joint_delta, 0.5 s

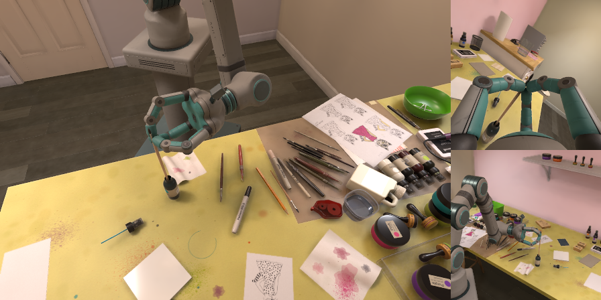R joints 39 24 30 105 -94 89 -114, 250 -543 230, -57 -82 2, -82 57 3, 3, tips 0 -12 161, 9 7 162, -9 6 162. Camera 517 -828 612, -22 60 -77, 95 30 -3

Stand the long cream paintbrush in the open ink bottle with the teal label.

R500536510480499501526497t500504497i496496495m504496495
